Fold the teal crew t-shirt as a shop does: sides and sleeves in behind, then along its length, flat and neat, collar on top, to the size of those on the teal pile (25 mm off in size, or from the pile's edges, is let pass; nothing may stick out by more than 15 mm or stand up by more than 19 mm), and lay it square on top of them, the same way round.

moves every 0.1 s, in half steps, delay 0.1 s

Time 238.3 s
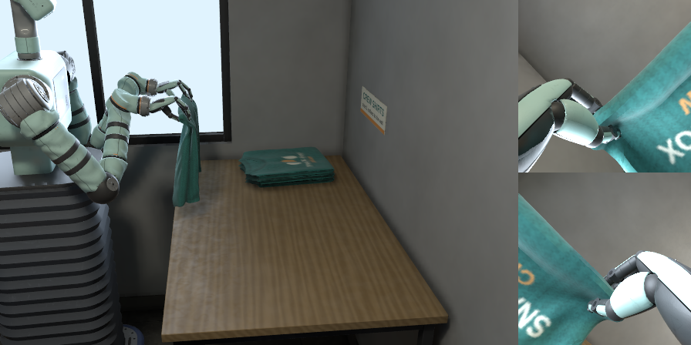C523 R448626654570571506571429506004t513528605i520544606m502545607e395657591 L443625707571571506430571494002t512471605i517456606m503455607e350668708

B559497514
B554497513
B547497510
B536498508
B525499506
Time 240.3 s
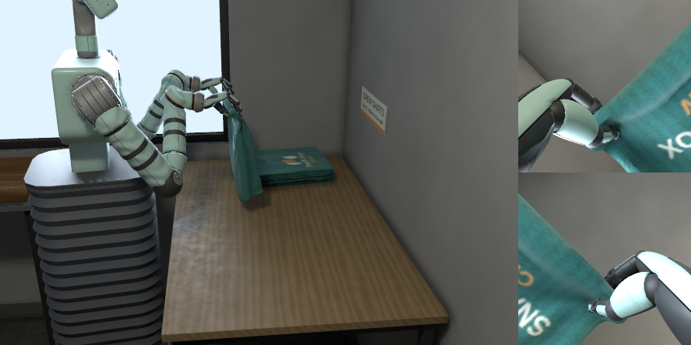C523 R484626665570571510570429510004t513528605i520544606m502545607e435657600 L476625718570571511430571490002t512471605i517456606m503455607e383668713

hold
hold
hold
hold
hold
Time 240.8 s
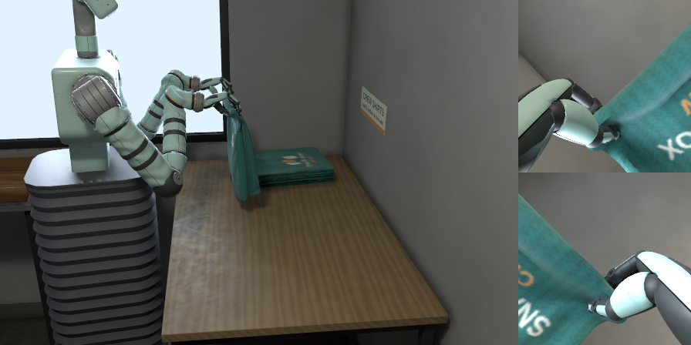C523 R483625665570571511570429510004t513528605i520544606m502545607e435657600 L475625718570571511430571490002t512471605i517456606m503455607e383668713

hold
hold
hold
hold
hold
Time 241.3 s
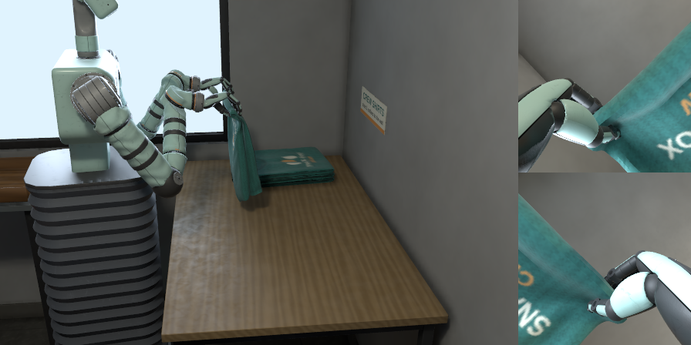C523 R483625665570571510570429510004t513528605i520544606m502545607e435657600 L476625718570571511430571490002t512471605i517456606m503455607e383668713

hold
hold
hold
hold
hold
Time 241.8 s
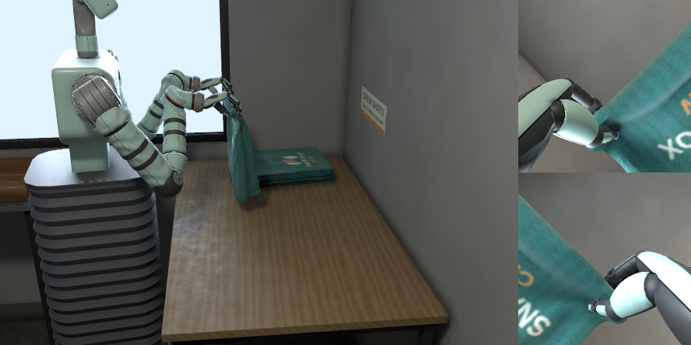C523 R484626665570571510570429510004t513528605i520544606m502545607e435657600 L476625718570571511430571490002t512471605i517456606m503455607e383668713

hold
hold
hold
hold
B501506501
B501518502
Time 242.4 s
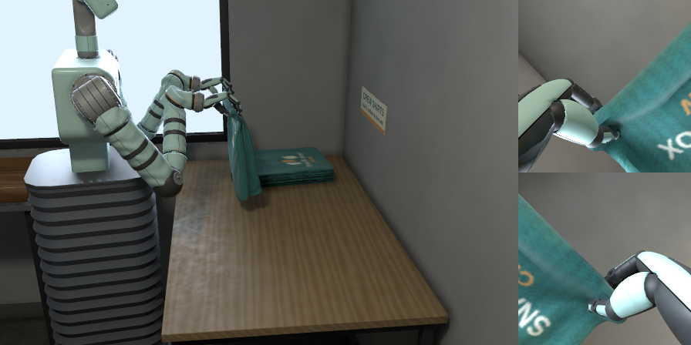C523 R483625665570571511570429510004t513528605i520544606m502545607e435657601 L476625718570571511430571490002t512471605i517456606m503455607e383668714

B502531502
B503543503
B504552505
B504557506
B504560505
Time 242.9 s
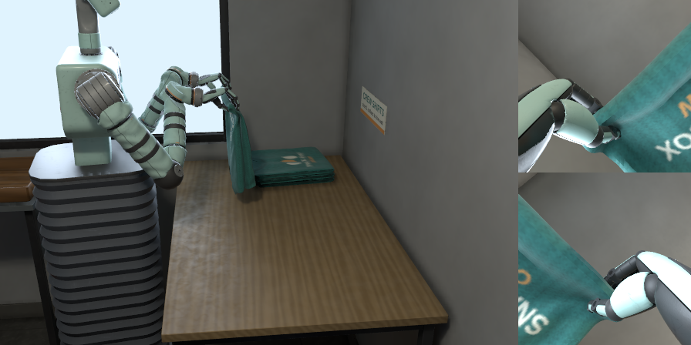C523 R480625685570571512570429511004t513528605i520544606m502545607e433657619 L472625737570571511430571489002t512471605i517456606m503455607e379668732

B504559505
B504555505
B503548505
B502538504
B502525502
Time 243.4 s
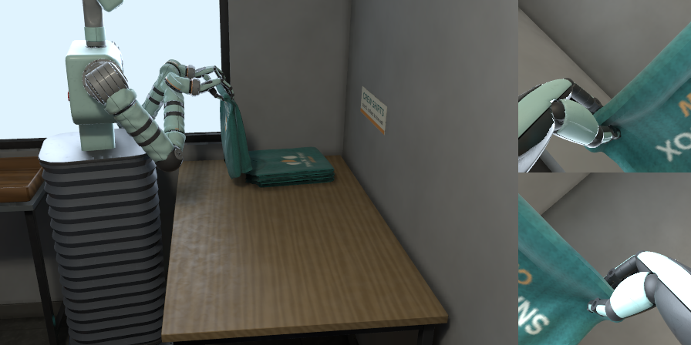C523 R475626718570571512570429513004t513528605i520544606m502545607e428657650 L465625770570571512431571487002t512471605i517456606m503455607e373668762

B501512501
hold
hold
hold
hold
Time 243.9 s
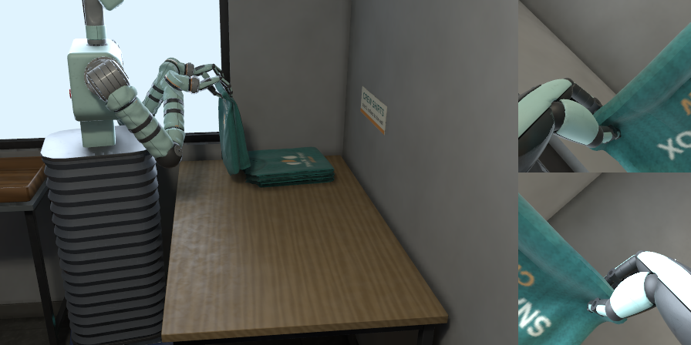C523 R474626723569571513570429512004t513528605i520544606m502545607e427657657 L464625775570570513431571488002t512471605i517456606m503455607e371668768

hold
hold
hold
hold
hold
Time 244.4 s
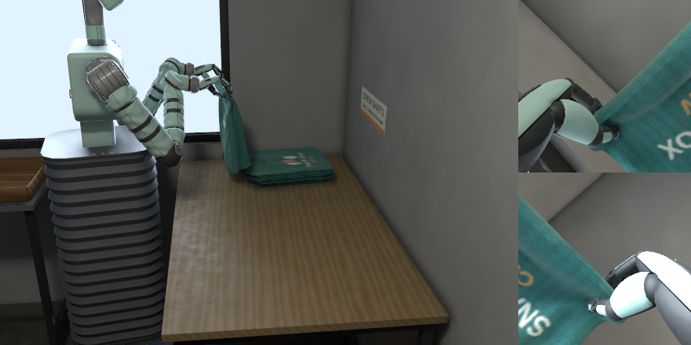C523 R473626725570571513570429513004t513528605i520544606m502545607e427657657 L464625777570571513431571487002t512471605i517456606m503455607e371668769

hold
hold
hold
hold
hold
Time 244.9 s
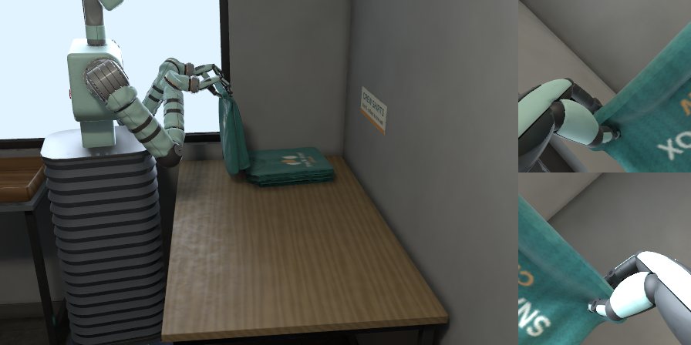C523 R474626725569571513570429513004t513528605i520544606m502545607e427657657 L464625777570571513431571487002t512471605i517456606m503455607e371668768

R499502497 L499502497e494500508
R499508497 L497506497e487500516
R498510499 L496510498e484498517
R496510498500498500500 L498510499e486498518
R498510499499498502500 L498512499499498502500e486498518
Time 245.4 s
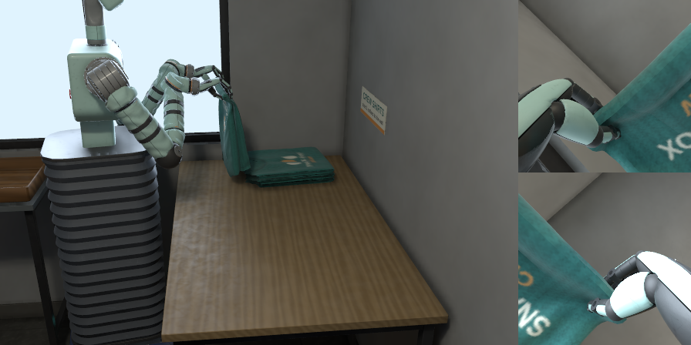C523 R474628725569571513570429513004t513528605i520544606m502545607e427658655 L464628777570571513431571487002t512471605i517456606m503455607e368667772

R499512497 L496512498e486498518
R499514497 L496512498e484498517
R499516497 L499514497e485498515
R500516500501498503500 L499516497
R500516500 L498516499501500503500
